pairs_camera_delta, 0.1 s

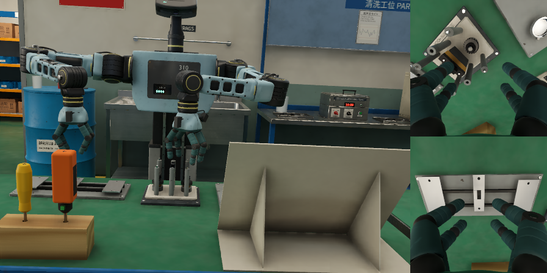R -411 37 1190, -5 98 20, 100 4 4, 39, tips 18 -28 131, 19 27 131, -19 27 131, -19 -27 131. L -59 59 1133, -6 98 19, 77 16 -61, 69, tips 19 42 131, 19 -43 131, -19 -44 131, -19 44 131. Base. Camera 415, 5 -98 -19

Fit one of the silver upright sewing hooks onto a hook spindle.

R: position x=+0 y=+0 z=+0 grip=+1 thumb thumb_x=+0 thumb_y=+0 thumb_z=+0 index index_x=+0 index_y=+1 index_z=+0 middle middle_x=+0 middle_y=+1 middle_z=+0 ring ring_x=+0 ring_y=+0 ring_z=+0 | L: position x=+76 y=+18 z=-15 rotation rx=+1.3 ry=-17.0 rz=-3.8 grip=-22 thumb thumb_x=+0 thumb_y=-12 thumb_z=+0 index index_x=+0 index_y=+12 index_z=+0 middle middle_x=+0 middle_y=+11 middle_z=+0 ring ring_x=+0 ring_y=-11 ring_z=+0 | base forward=+0 left=+0 turn_left=+0.0
